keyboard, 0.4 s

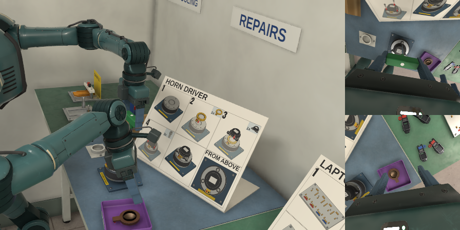R -38 560 767, 34 94 -1, 9 -4 -99, 80. L -77 506 1028, 0 100 0, 52 0 -85, 75. Base. Camera 707, 4 42 91, 100 -9 0

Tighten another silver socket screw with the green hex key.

L> a6 r3 s11 q46 x10
